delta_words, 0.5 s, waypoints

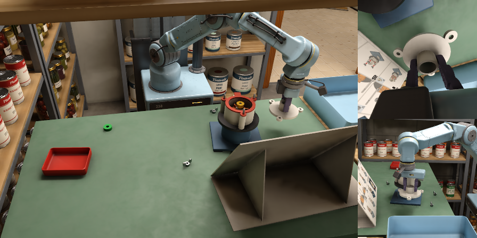R 356 601 852, -1 100 0, 10 0 99, 36. Base. Camera 721, 0 61 79, 100 -1 0

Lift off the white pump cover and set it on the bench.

R right 19 down 84 away 3 cw 9 close 35 B500500500
